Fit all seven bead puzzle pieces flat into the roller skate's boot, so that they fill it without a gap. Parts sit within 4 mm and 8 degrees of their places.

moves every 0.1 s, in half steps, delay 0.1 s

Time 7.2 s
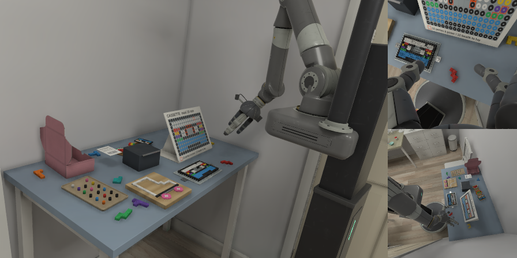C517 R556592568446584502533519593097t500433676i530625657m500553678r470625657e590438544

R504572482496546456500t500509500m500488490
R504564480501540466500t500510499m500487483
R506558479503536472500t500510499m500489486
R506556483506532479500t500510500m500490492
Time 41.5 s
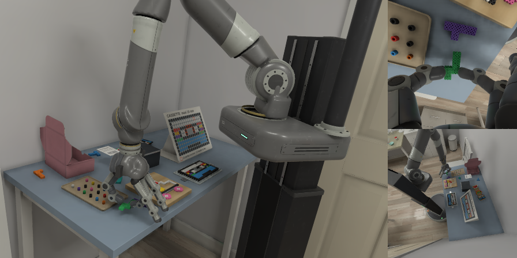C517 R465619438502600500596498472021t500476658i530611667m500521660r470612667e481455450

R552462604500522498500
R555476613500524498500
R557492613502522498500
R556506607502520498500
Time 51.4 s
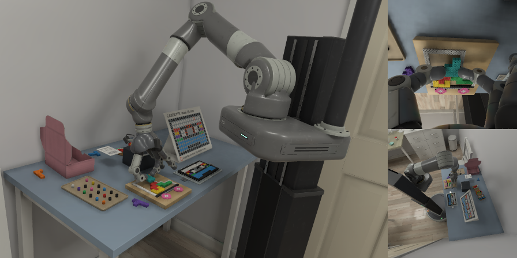C517 R474620482520598491555496584021t500476658i530611668m500521661r470616664e507474528

hold
hold
hold
R498502500504500500500
R498504500
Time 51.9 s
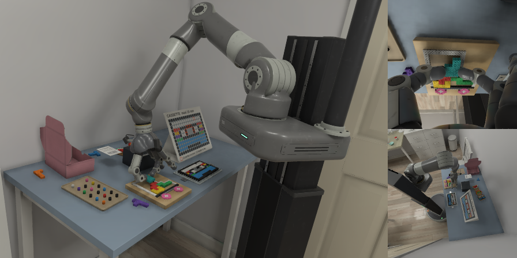C517 R474620483520598492555496584021t500476658i530611668m500521661r470616664e506474528

R500504498
R502504500
R500504500
R500504498
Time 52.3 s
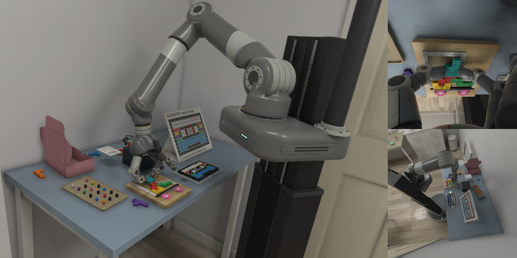C517 R474621483520598493554495584021t500476658i530611668m500521661r470616664e505474527

R502504498
R504504498
R502504500
R500506500
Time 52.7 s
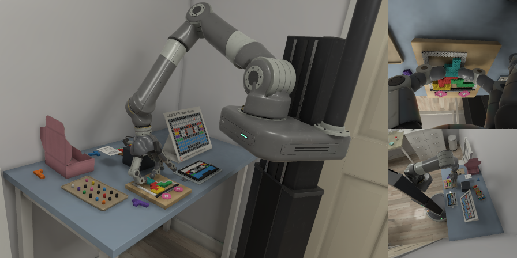C517 R474622482520598493555495584021t500476658i530611668m500521661r470616664e504475526

R500506502
R500504502
hold
hold
Rt500502500m500497499
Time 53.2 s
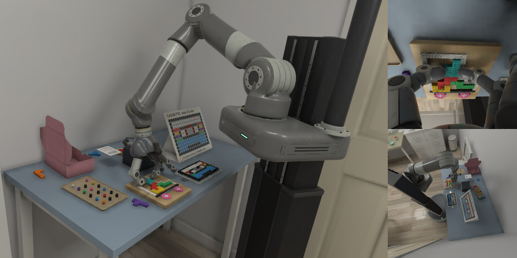C517 R474623482520598493554495584021t500476658i530611668m500521661r470616664e504476527

Rt500501500m500499500
Rt500499500m500501500
Rt500497500m500503500
hold
Rt500499500i500505496m500503500r500503497
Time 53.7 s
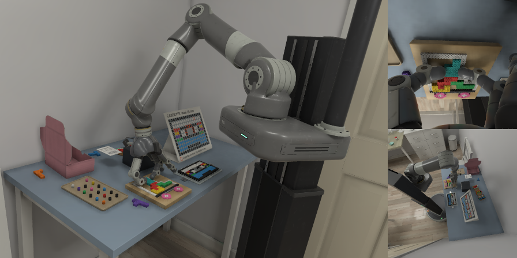C517 R474623483520598493554495584022t500475658i530611668m500521661r470616664e504476527

Ri500509493r500506495
Ri500511492m500501499
Ri500509493m500500499r500508493
hold
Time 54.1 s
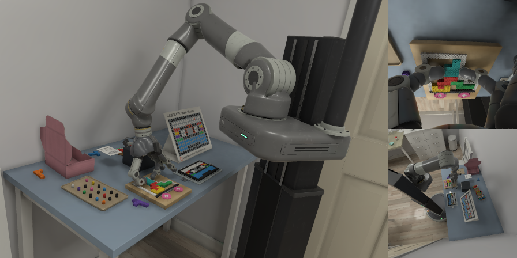C517 R474623483520598493554495584026t500474658i530619662m500524661r470619662e504476527

Ri500503498
Rr500503497
hold
R500498500r500504497
R500488500i500501499r500504496
R498474502502500502500r500503497
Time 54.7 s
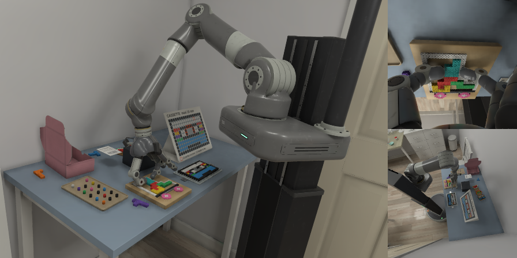C517 R474623483520598493555495584026t500474658i530624658m500524660r470622659e504476527

R489454511507500509500r500501499e523454490
R476438524512502519500t500495500i500502498m500505500
R462434544519500528500t500490500m500510500
R447436555522498538500
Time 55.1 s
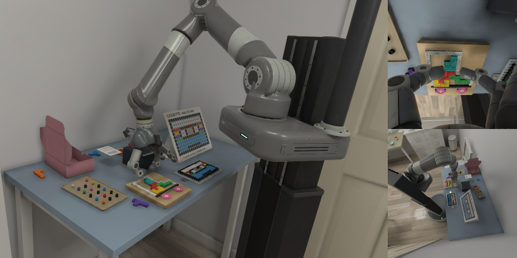C517 R471614486513599498555495583027t500474658i530623658m500524660r470625657e509466524

R434444566520494540500e539436470
R426454573517492537500e535464489
R419468578515492533500e524488504
R413478580515492529500e513508515
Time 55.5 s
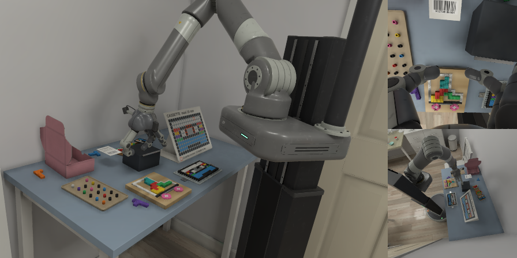C517 R457601500484598513553497585045t500465658i530623659m500533660r470625657e517452517

R409486583512492521500e502522522
R407496585509494515500e490534525
R407508585509496509500e476544526
R407518581509496505500e466556525
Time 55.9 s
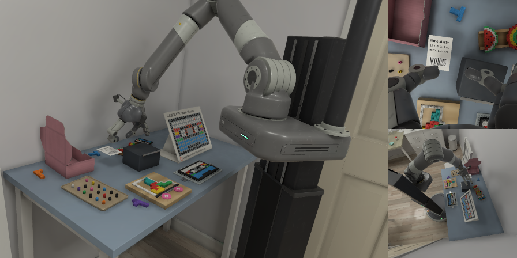C517 R437598518468593520549498587046t500464658i530623659m500534660r470625657e517456521

R407534579508496503500e456568522
R413550576510496499500e448580519
R422562569512494497500e445588515
R435570558514492497500e449586509
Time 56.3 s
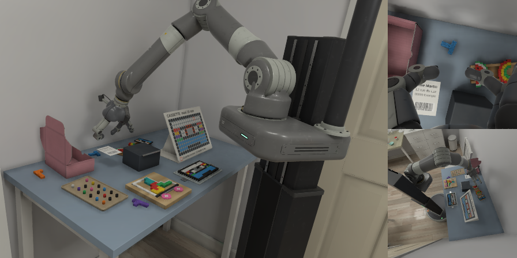C517 R416605536466591524546493589046t500464658i530623659m500534660r470625657e508470526

R456566540512492497500e456574502
R476554524510494499500e470552499
R491536511e482534500
R498522502
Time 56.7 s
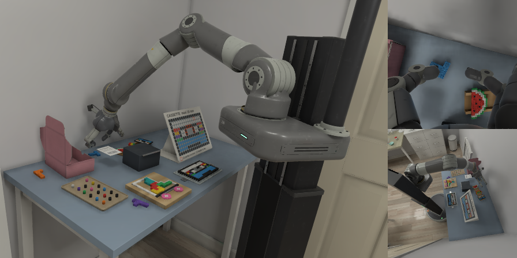C517 R406618545467590529540485590046t500464658i530623659m500534660r470625657e499486527

R500510500
hold
hold
hold
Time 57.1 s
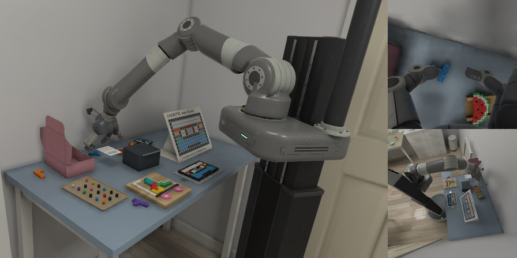C517 R405621545467589530540485590046t500464658i530623659m500534660r470625657e498488527

hold
hold
R502502500
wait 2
R500502500
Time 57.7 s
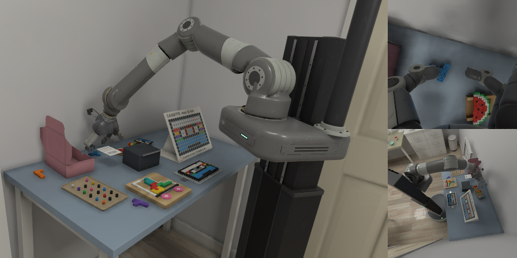C517 R406621545467589530540485590046t500464658i530623659m500534660r470625657e498488527

R500510500
R500520500
R500522500
R500518500
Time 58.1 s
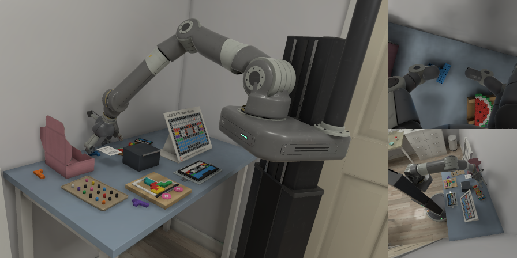C517 R406624546467589530540485590046t500464658i530623659m500534660r470625657e497490527

R500512500
R502508500
hold
Rt500499501
R500506504502500498500
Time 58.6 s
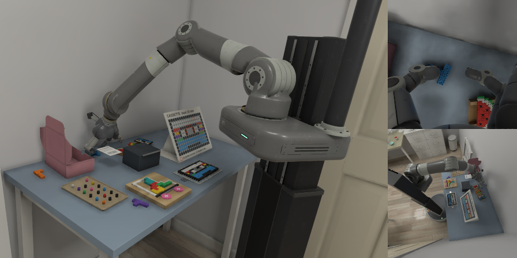C517 R406626546466589530540485590045t500465657i530623659m500534660r470625657e497492527

R501506510502502498500
R502506520502504500500t500498502
R503506528502506500500
R503506532502508498500
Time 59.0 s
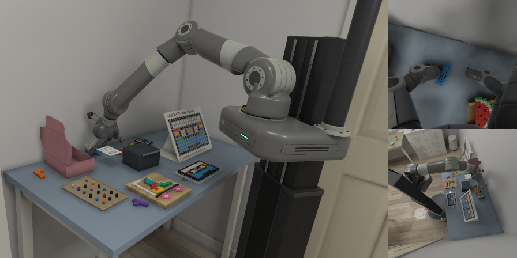C517 R406626547467589530541485590045t500465657i530623659m500534660r470625657e497492528

R503506532502510498500t500498502
R502508524
R501508516502504500500
Rt500498503
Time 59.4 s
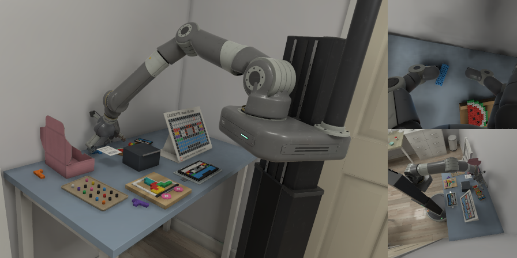C517 R406626553469590532546485587046t500464657i530623659m500534660r470625657e497493528

hold
hold
R502496504t500497503m500501500e504500504
R502486502
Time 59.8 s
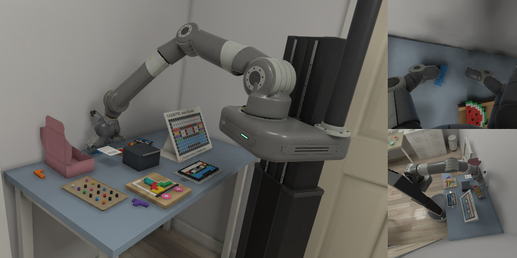C517 R406625554469590532547485587046t500464658i530623659m500534660r470625657e497493528

R495486492498500500500
R490488479494500503500t500500499
R490494477492498505500t500501498
R490496479490498505500
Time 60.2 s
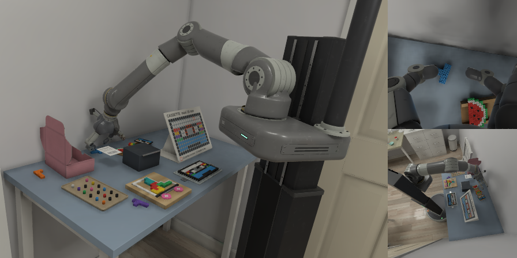C517 R405623551468590530547488587049t500462660i530623659m500534660r470625657e498492529

R490496479490500505500
R490494477492500505500
hold
R500500496
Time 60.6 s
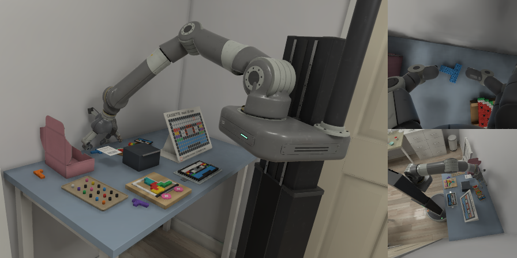C517 R403622547465591524547495588048t500463658i530623659m500534660r470625657e499492530

hold
R500500500
R500500500
R500510500
R500522500498498500500
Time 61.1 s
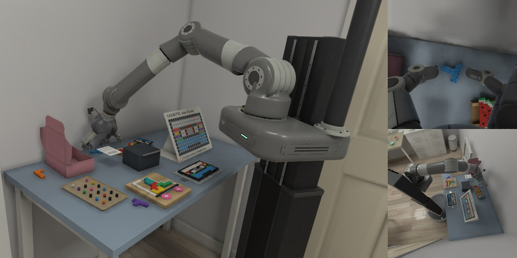C517 R403622547465591524547495588048t500463658i530623659m500534660r470625657e499492530

R500524500
R500518500
R500512500
R500508500
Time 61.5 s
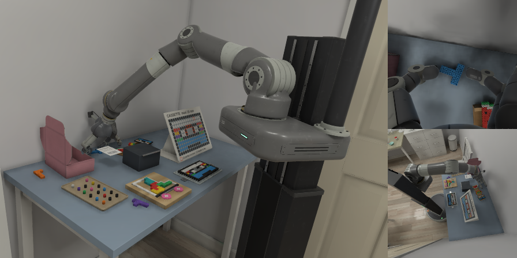C517 R403627547465591523546496589048t500463658i530623659m500534660r470625657e499495530

hold
hold
hold
Rt500504500i500502498m500495500
hold
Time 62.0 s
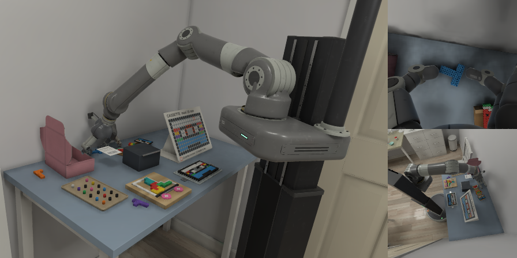C517 R403628547465591523546496589048t500463658i530623659m500534660r470625657e498496530

Rm500495500
Rt500503500m500495500
Rt500503500m500499500
Rt500503499i500501499m500497499r500498502
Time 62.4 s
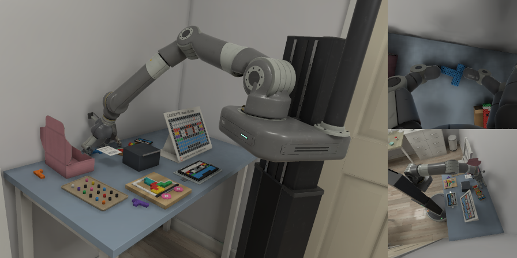C517 R403628547465591523546496589040t500467658i530622659m500530660r470625657e498496530

Ri500499501r500493506
Ri500497502m500496498
Rt500503499i500497502r500494505
Ri500497502r500494505
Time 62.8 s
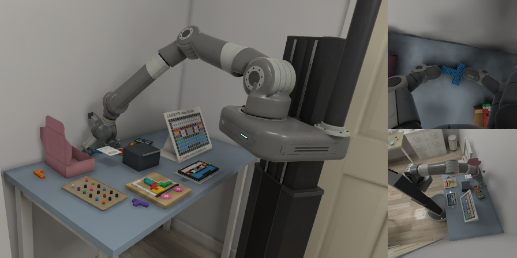C517 R403628547465591523546495588038t500467658i530619662m500529660r470621661e498496530

Ri500494504r500494505
R500498498i500493505
R500492498r500496503
R500480498
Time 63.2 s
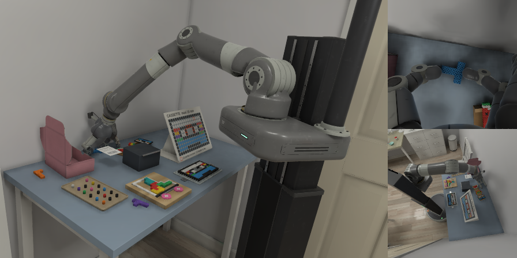C517 R403627546465591523546495588037t500468658i530613666m500528659r470618663e498495530

R502464498t500502499i500498501
R511448489500498500500m500499500r500498501e520458502
R518450482502496500500t500500501i500507495m500501501r500504497e522456502
Rt500504500i500514489m500497501r500510492e514474501
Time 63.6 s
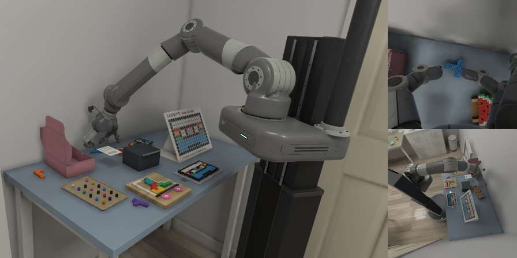C517 R404618545464590523545495589032t500470657i530610668m500526659r470614665e501489530

R502496496
R498502500t500505500m500496501
Rt500504500m500496500
Rm500495500
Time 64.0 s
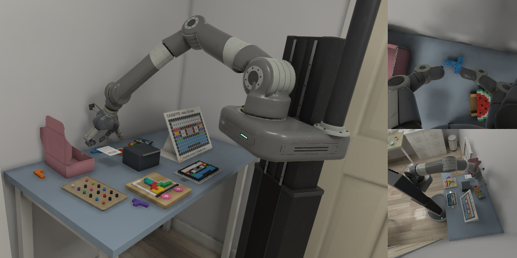C517 R405617544464590523545495589026t500474658i530624657m500523660r470624658e502486530

Rt500503500m500495500
Rt500503500m500495500
Rt500504500m500495500
Rt500504500m500495500
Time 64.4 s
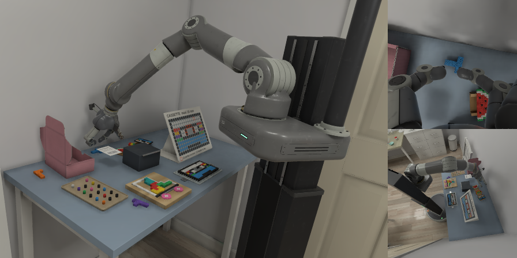C517 R405617544464590523545495589017t500477658i530624657m500518660r470624657e502486530

Rt500504500m500495500
Rt500504499m500495500
Rt500504499m500495500
Rt500504499m500495500
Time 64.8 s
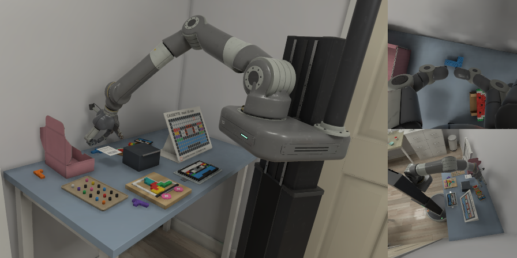C517 R405617544464590523545495589008t500481658i530624657m500512660r470624657e502486530

Rt500504500m500495500
Rt500504500
R500500500t500498500m500508500
R498506502500508500500t500488501m500517500
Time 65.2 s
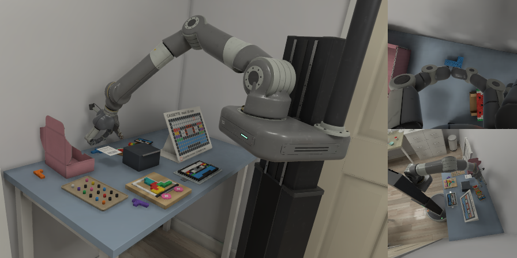C517 R405617544464590523545495589000t500485658i530624657m500507660r470624657e502486530

R495514507500514500500t500482501m500522500
R493516509500516500500
R493516511500516500500
R495516509500516500500
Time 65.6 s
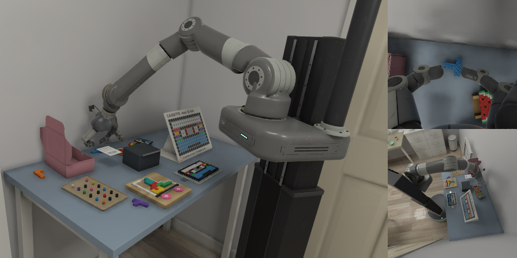C517 R404619546467591526554495584035t500470659i530624657m500528660r470624657e499488528

R495516507500516500500t500496499m500504500
R496510504
hold
hold
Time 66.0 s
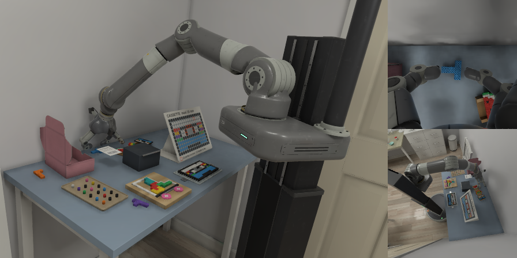C517 R403622547469591529561495579043t500466658i530624657m500533660r470624657e496491527

R500498500
hold
R500500500
R500502500
R500510500
R500520500500502500500
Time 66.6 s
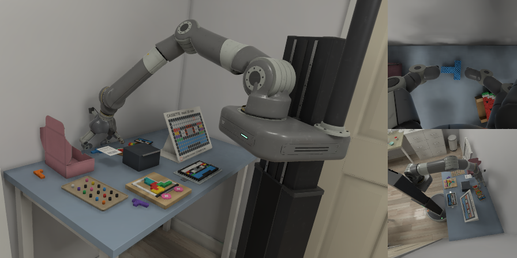C517 R403622547469591529561495579044t500465658i530624657m500533660r470624657e496491527

R500522500
R498518500500500502500
R500512500
R502508500
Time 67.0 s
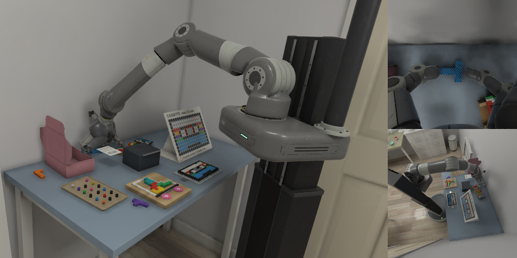C517 R403626547469590529561495579044t500465658i530624657m500533660r470624657e495494526

hold
hold
hold
Rt500502500m500495500
hold
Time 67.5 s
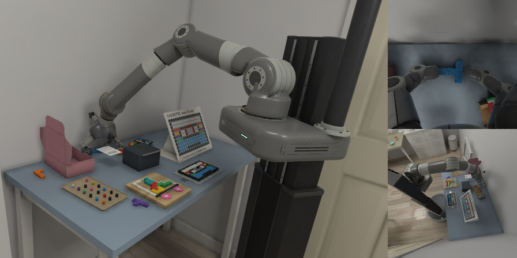C517 R403627547469590529561496579044t500465658i530624657m500533660r470624657e494494526

Rt500505500m500495500
Rt500506500m500495500
Rm500495500
Rt500499500m500499499
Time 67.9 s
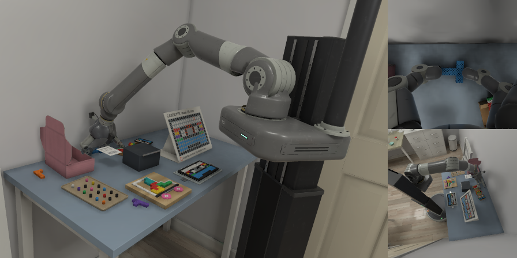C517 R403627547469590529561496579036t500469658i530624657m500529661r470624657e494494526

Rt500500499i500498502m500496498r500498502
Ri500496503r500496504
Rt500502499i500495504m500496498r500494505
Ri500495504m500496499
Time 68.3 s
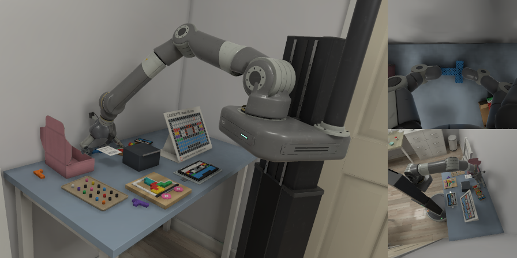C517 R403627547469590529561496579036t500468658i530622659m500528660r470622660e494494526

Ri500496503r500496503
Ri500496503r500495504
Ri500496503r500494504
R500498500
R500490498i500497502r500494504
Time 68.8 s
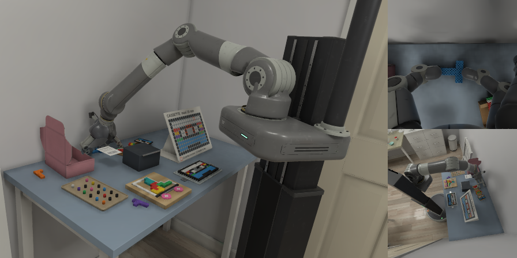C517 R403627547469590530561495579036t500468658i530616663m500527660r470618663e494494526

R502478496i500497502r500493505e511488507
R504464496500496500500
R515444485500488500500
R533424463502476498500i500499502
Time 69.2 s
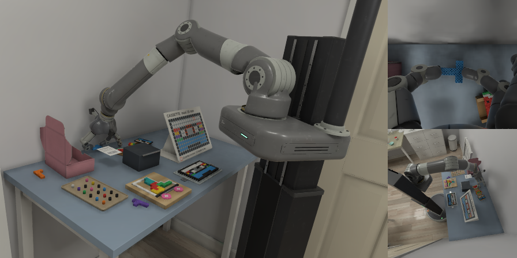C517 R404621546468590529559495581036t500468658i530613665m500527660r470611667e496491527

R549414443504464496500
R558416432506458495500i500497502e562408496
R565430426507454493500e559416490
R571444419509452491500e553424483
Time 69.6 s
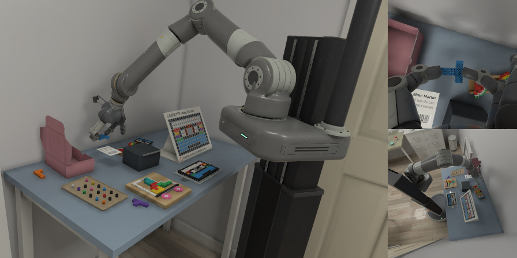C517 R415603533463590523535490593036t500468658i530611668m500527660r470610668e507472526

R576462413511450491500e542436480
R580482410513448489500e534450481
R582496410513448489500e527462483
R582506412509448489500e523472488
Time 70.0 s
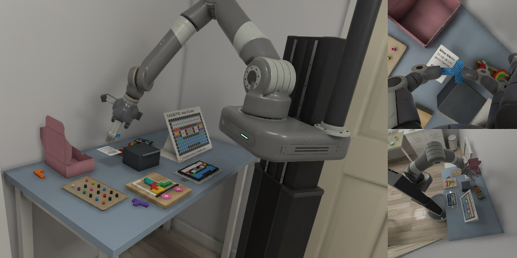C517 R432596514461591518496479598036t500468658i530610668m500527660r470610668e517457522

R582512412507446489500e520480494
R582516414503446490500e518490502
R581522416495444490500e521498510
R579532422489444493500e522510520
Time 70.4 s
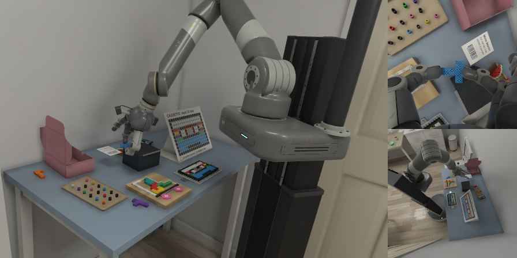C517 R450598495463593506456476586036t500468658i530610668m500527660r470610668e521453521

R576542431481446494500e519526530
R569556443473450494500e507538535
R552564459471458495500e491548533
R536566477476472496500e481556530
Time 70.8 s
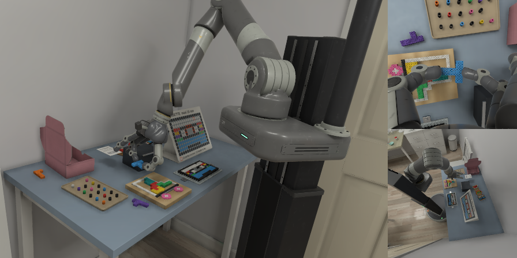C517 R466609480469593479424489564036t500468658i530610668m500527660r470610668e525458528

R521556488482484498500e478550524
R510538495e488538519
R502522500e493524511
R500508500500500500500e496510502
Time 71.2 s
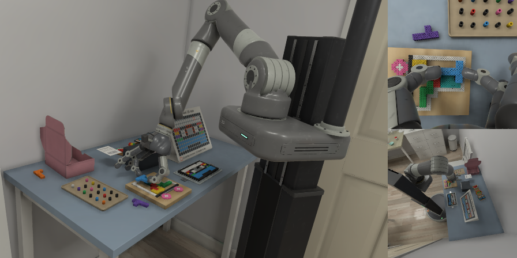C517 R470619477473590466418497557036t500468658i530610668m500527660r470610668e522469534

Re498502498
R500500500
hold
hold
R500502500504500500500
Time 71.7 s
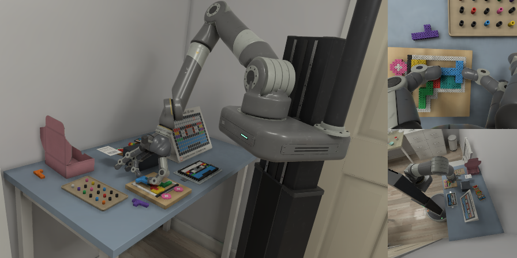C517 R470620477473590466418497556036t500468658i530610668m500527660r470610668e522470534

R502504500504500502500
R502506500
R500506502
R498504502
